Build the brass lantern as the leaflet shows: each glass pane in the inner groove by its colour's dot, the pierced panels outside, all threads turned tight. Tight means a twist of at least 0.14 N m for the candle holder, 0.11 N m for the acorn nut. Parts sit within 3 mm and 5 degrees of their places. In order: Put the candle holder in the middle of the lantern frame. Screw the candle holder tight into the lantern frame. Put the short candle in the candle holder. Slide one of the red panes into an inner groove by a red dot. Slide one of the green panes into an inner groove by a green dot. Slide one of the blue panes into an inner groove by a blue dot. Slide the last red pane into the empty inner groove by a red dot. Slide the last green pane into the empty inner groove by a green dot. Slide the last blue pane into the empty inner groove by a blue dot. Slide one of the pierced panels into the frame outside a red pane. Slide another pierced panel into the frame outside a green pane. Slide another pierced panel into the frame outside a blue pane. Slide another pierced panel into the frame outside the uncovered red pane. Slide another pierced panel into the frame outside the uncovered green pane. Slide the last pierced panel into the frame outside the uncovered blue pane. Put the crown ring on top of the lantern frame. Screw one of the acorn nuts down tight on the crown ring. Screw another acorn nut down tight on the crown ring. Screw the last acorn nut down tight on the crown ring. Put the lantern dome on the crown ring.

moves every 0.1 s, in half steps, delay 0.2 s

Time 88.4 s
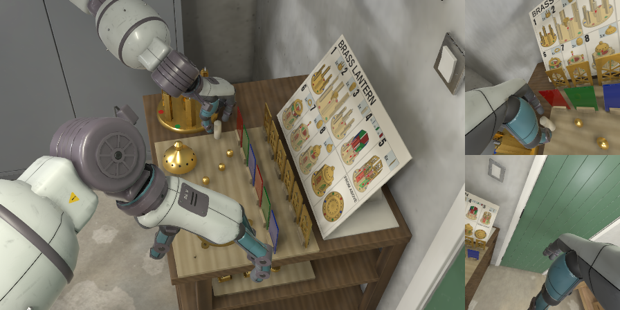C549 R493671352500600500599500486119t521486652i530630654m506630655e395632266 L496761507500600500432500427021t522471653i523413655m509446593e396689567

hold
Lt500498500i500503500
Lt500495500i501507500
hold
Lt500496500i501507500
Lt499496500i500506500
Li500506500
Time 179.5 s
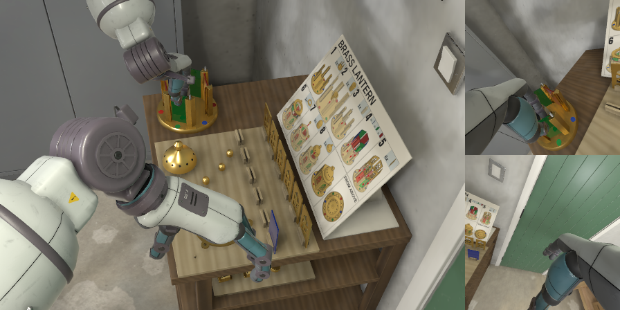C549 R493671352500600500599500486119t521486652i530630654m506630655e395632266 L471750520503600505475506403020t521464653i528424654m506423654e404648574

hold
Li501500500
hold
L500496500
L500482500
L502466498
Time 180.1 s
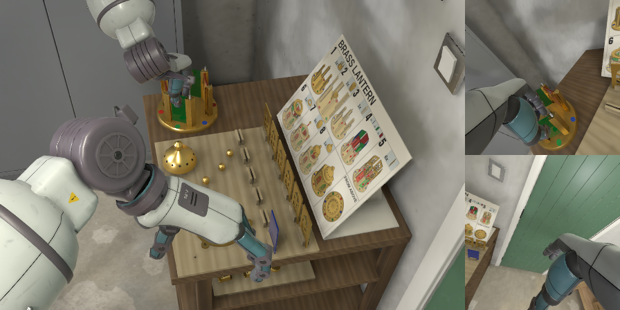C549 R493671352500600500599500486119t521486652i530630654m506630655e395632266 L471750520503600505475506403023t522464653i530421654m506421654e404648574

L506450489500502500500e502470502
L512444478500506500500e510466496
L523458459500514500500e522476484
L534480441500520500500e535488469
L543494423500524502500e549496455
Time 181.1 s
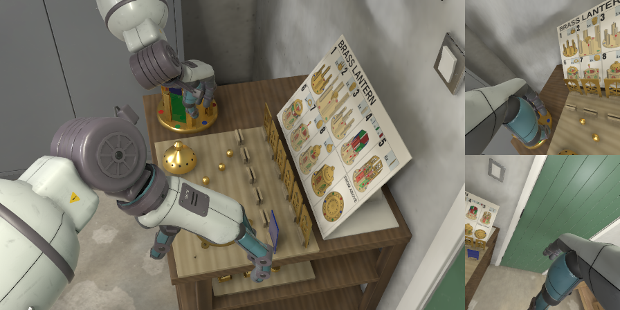C549 R493671352500600500599500486119t521486652i530630654m506630655e395632266 L489738489503600504445505417023t522464653i530421654m506421654e420641559

L553500407500530500500e542500440
L553506407498530500500e541504442
L555504407498530498500e537504443
L553502407498530498500e532504442
L553502407498530498500e530504440
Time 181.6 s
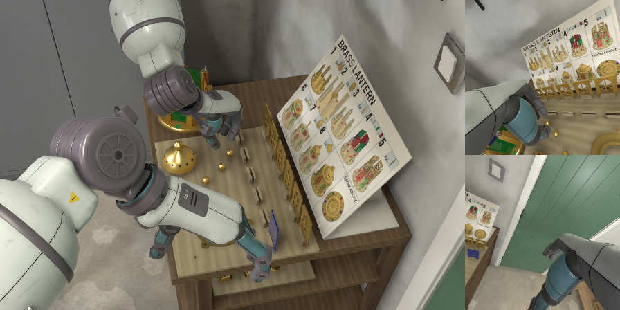C549 R493671352500600500599500486119t521486652i530630654m506630655e395632266 L504739464504600503424505436023t522464653i530421654m506421654e432642541

L553504407498530498500e530506438
L553506407498530498500e528510438
L553504409500530498500e526510439
L551504410500530498500e522510437
L550502414498528498500e520510440
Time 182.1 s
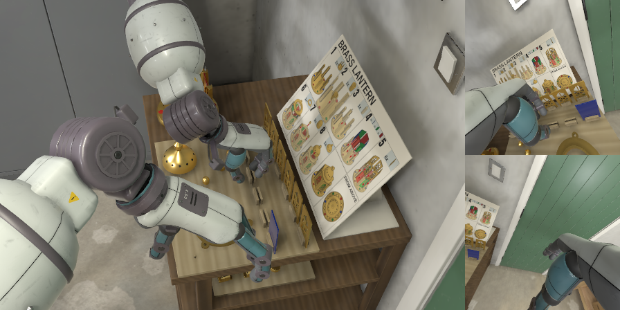C549 R493671352500600500599500486119t521486652i530630654m506630655e395632266 L517740441504600502410504457023t522464653i530421654m506421654e441643523

L544500425498524498500e515508449
L534504441498520500500e511510457
L525500459498514498500
L516498477498508498500
L506504491498504498500
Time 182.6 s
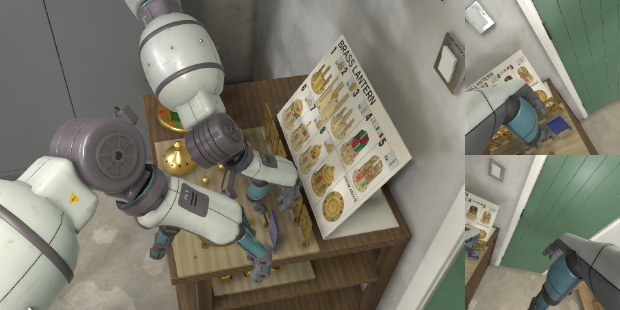C549 R493671352500600500599500486119t521486652i530630654m506630655e395632266 L528740422504600501403504477023t522464653i530421654m506421654e445645509

hold
hold
L500500500500500500500
hold
L500502500
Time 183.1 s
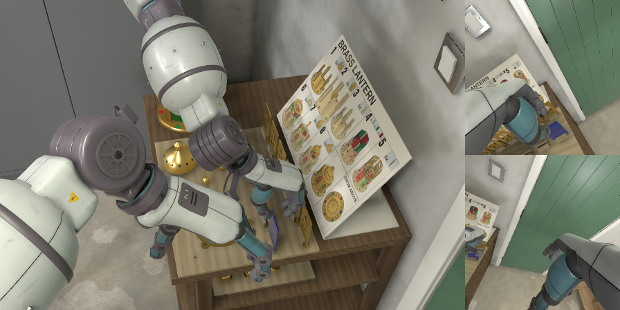C549 R493671352500600500599500486119t521486652i530630654m506630655e395632266 L529740421504600500402504478023t522464653i530421654m506421654e445646508

L498514500
L498528498
L498536498
L500536498e498534500
L500532498e494540503
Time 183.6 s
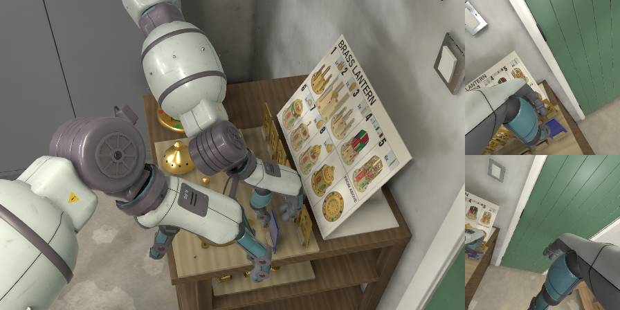C549 R493671352500600500599500486119t521486652i530630654m506630655e395632266 L529746421504600500402504478023t522464653i530421654m506421654e445650508

L500522500e495536505
L500508502e495516505
hold
hold
hold
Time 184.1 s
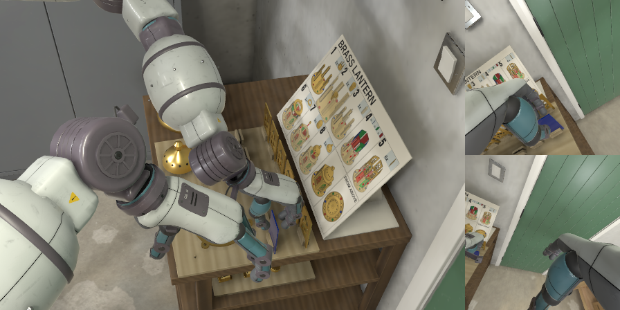C549 R493671352500600500599500486119t521486652i530630654m506630655e395632266 L529751421504600500402504478023t522464653i530421654m506421654e444657508

hold
hold
Lt500498500i500502500m500503500
Lt500497500i500504500m500505500
Lm500505500
Lt500497501i500504500m500505500
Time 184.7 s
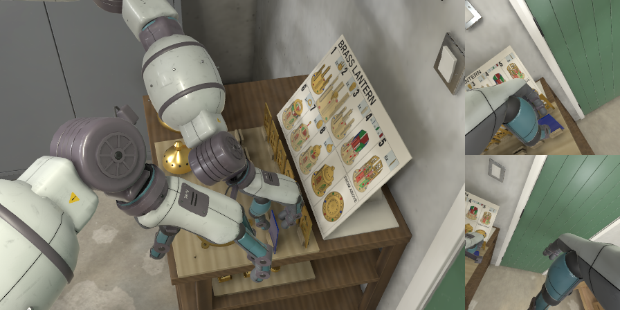C549 R493671352500600500599500486119t521486652i530630654m506630655e395632266 L528751421504600500402504478020t522463653i530422654m506422654e444657508

Li500504500m500505500
Lt500497500i500504500m500505500
Lt500495500i500504500m500505500
Lt500495500i500504500m500505500
Lt500495500i500504500m500504500
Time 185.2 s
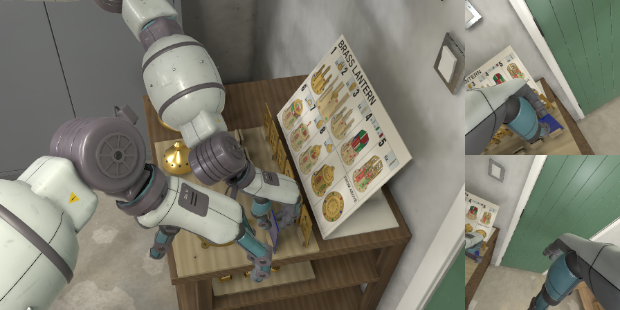C549 R493671352500600500599500486119t521486652i530630654m506630655e395632266 L528751421504600500402504478009t522459653i530428654m506431655e444657508

Lt499495500i500505500
Lt500499499i500500499
Lt501491497i500504498m500504498
Lt502482493i500509496m501507496
Lt502477491i499513495m501509495
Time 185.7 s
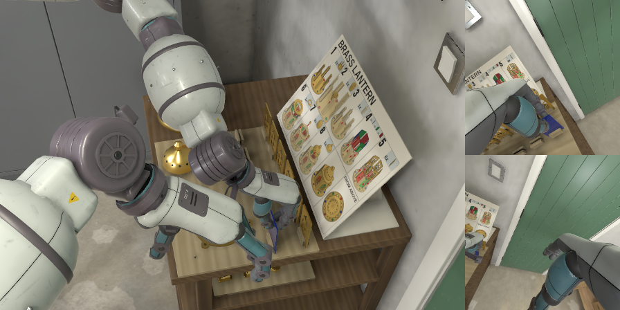C549 R493671352500600500599500486119t521486652i530630654m506630655e395632266 L528751421504600500402504478000t522454653i530433654m505434655e444657508

Li499512495
L500490498t502479492
L500474498
L498458502500502500500
L497446509
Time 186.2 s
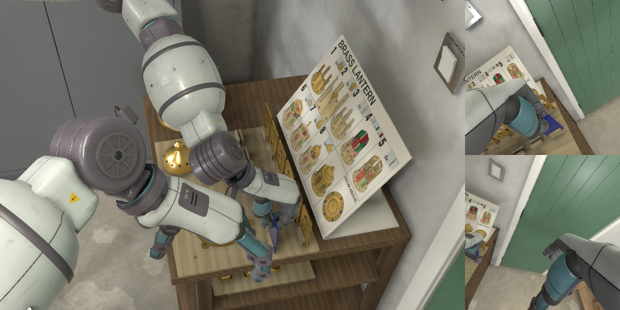C549 R493671352500600500599500486119t521486652i530630654m506630655e395632266 L528749421504600500402504478000t522452653i529434653m506435654e444656509

L490448524500506500500e494460538
L479458542500514500500e488458559
L471470566502520502500e476462583
L464476583502524502500e465466600
L458478595502528502500e454464610
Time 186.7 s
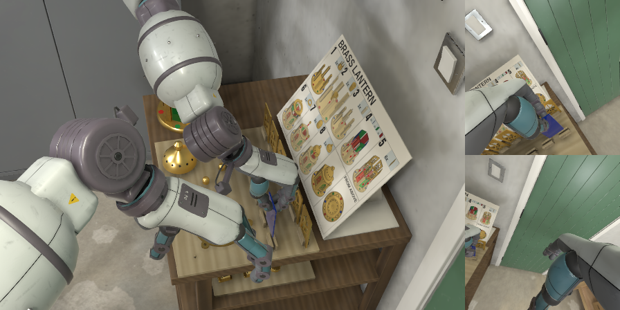C549 R493671352500600500599500486119t521486652i530630654m506630655e395632266 L525737427505600501401505486000t522452653i529434653m506435654e441646522

L454480599502530502500e446466611
L454478599502530502500e440466608
L454478599502530502500e435464603
L454480599502530502500e429462596
L454480599502528502500e424462590
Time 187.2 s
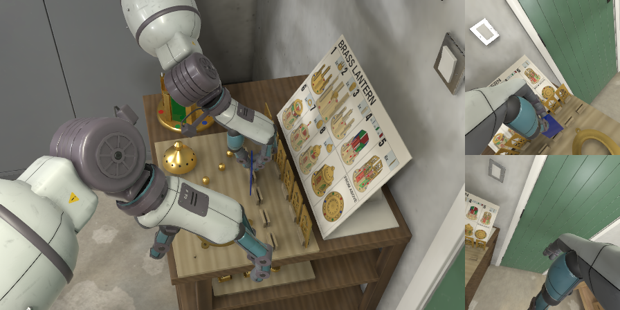C549 R493671352500600500599500486119t521486652i530630654m506630655e395632266 L512730456507600503401506516000t522452653i529434653m506435654e426636551

L456478599502528500500e421458583
L454480599502530500500e420456577
L454480599502530502500e419452569
L454480599502530502500e419448559
L456476599502530500500
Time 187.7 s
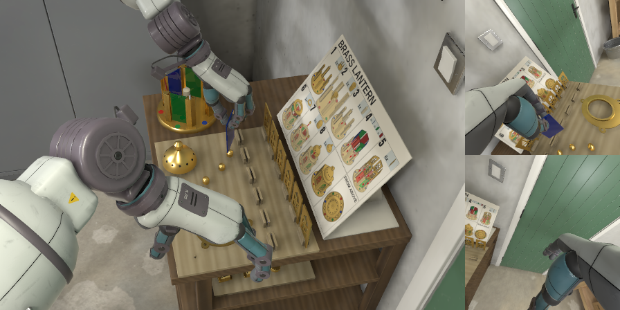C549 R493671352500600500599500486119t521486652i530630654m506630655e395632266 L501725480509600504409507540000t522452653i529434653m506435654e404626573

L456480597502528500500e416468551
L458484595502526502500e420478544
L461488590502526502500
L467490581500524500500e424514542
L469500568500520500500e432544540
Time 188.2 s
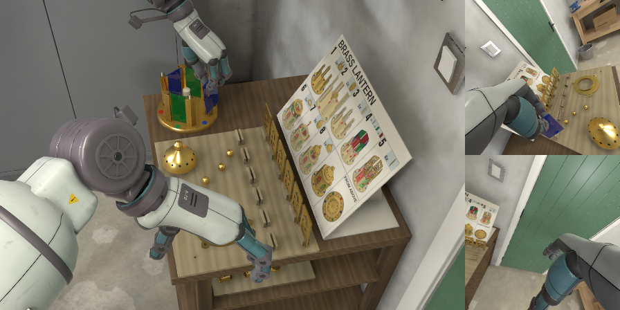C549 R493671352500600500599500486119t521486652i530630654m506630655e395632266 L489719506512599504423507563000t522452653i529434653m506435654e382617586

L475504555500516500500e448542529
L486500537500512500500
L492506522
L497504509502502502500
hold
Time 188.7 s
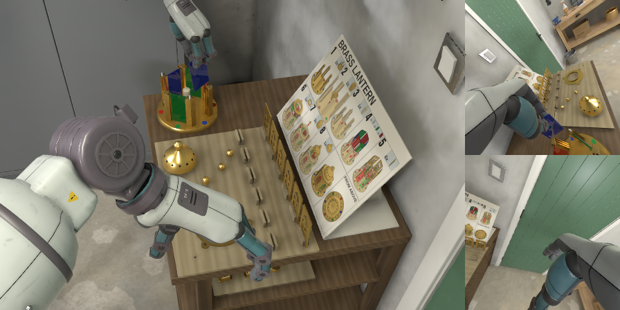C549 R493671353500600500599500486119t521486652i530630654m506630655e395632266 L483719521514599502433508574000t522452653i529434653m506435654e369625593

hold
hold
hold
L500508500498504500500
L500518500498508502500
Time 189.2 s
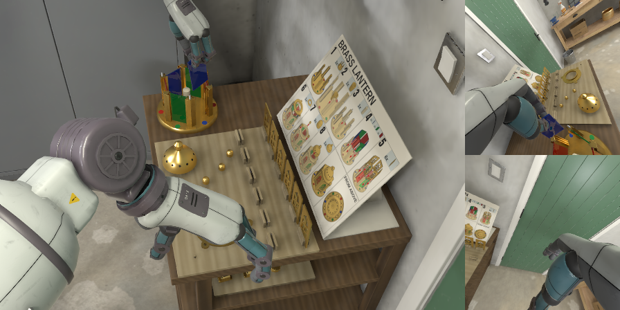C549 R493671352500600500599500486119t521486652i530630654m506630655e395632266 L482719521513599503433506574000t522452653i529434653m506435654e369625593

L500522500500506502500
L502516500500504500500
L500510500500502500500
L498506498
L497504496
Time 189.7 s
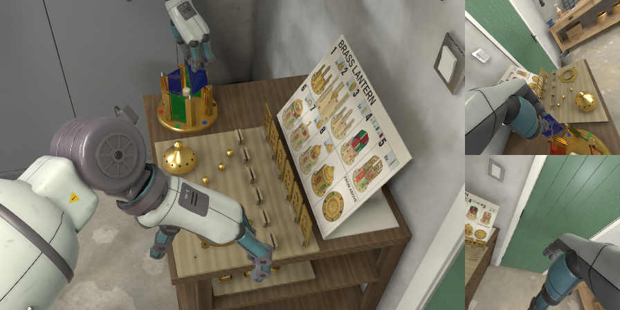C549 R494671352500600500599500486119t521486652i530630654m506630655e395632266 L483724521512599502437506577000t522452653i529434653m506435654e370629593

L497506496
L498506498
L498506498
L498506498
L495506497
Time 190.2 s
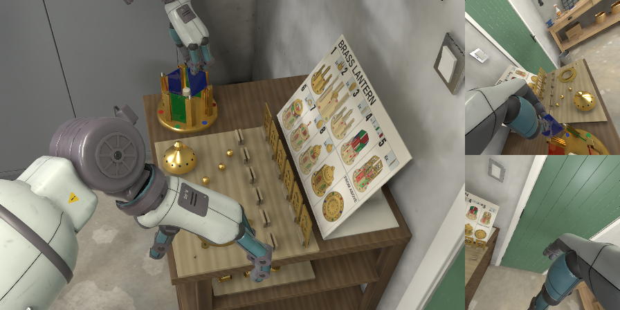C549 R493671352500600500599500486119t521486652i530630654m506630655e395632266 L482725520512599502437506577000t522452653i529434653m506435654e371630593

L498508498
L500508500
hold
hold
hold
